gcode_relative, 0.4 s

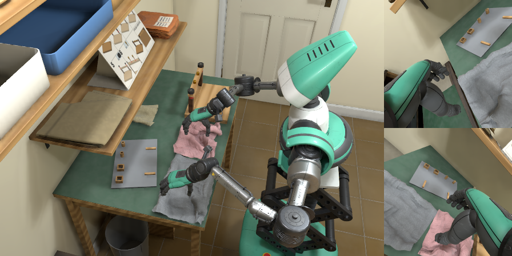R 490 39 206, 4 1 -100, 99 10 4, 75, tips 15 2 124, 21 92 126, 4 91 125, -13 92 122, -27 93 108. L 494 334 171, 4 0 -100, -100 1 -4, 73, tips 15 -3 124, 21 -92 125, 4 -91 125, -13 -92 122, -28 -95 107. Base. Camera 238 1164 1286, 17 -72 -67, -97 -24 0

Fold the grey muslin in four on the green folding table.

T1 G91 G1 X-0.3 Y1.5 Z-43.2 A0.0 B0.1 C-2.1 S68.0
T1 M100 (thumb) 0.1 4.0 0.1
T1 M100 (index) -0.1 -2.3 0.1
T1 M100 (middle) -0.4 -2.7 0.0
T1 M100 (ring) 0.0 -2.1 0.0
T2 G91 G1 X1.4 Y-0.9 Z-35.4 A0.0 B0.0 C0.0 S71.0
T2 M100 (thumb) 0.0 0.9 0.0
T2 M100 (index) -0.1 1.4 0.2
T2 M100 (middle) 0.1 1.0 0.0
T2 M100 (ring) 0.0 1.9 0.0
T2 M100 (little) 0.0 1.3 0.3
